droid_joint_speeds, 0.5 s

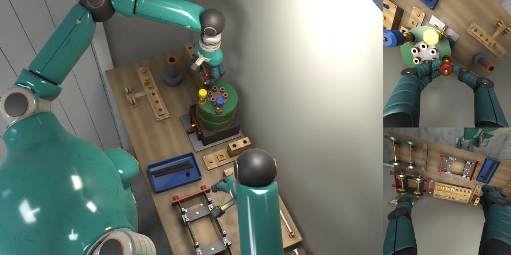R joints 126 98 -73 120 128 -109 -34, 295 -302 404, 1 -1 -100, 0 100 -1, 126, tips 0 -75 146, 12 74 147, -12 74 147. L joints 122 46 -103 75 -60 81 152, 542 118 252, -1 1 -100, -26 97 1, 20, tips 0 19 146, 12 -17 147, -12 -19 147. Torso joints 472. Base. Camera 30 -445 1277, 31 38 -87, 80 -61 2

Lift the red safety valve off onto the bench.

[0.00, 0.00, 0.00, 0.00, 0.00, 0.00, 0.00, 0.00, 0.000, 0.000, 0.000, 0.000, 0.000, 0.000, 0.000, 0.000, 0.000, -0.01, 0.00, 0.02, 0.00, -0.02, 0.01, -0.13, 0.79, 0.000, 0.003, -0.002, 0.000, -0.005, 0.000, 0.000, -0.001, -0.002, 0.000, 0.000, 0.000, 0.000]
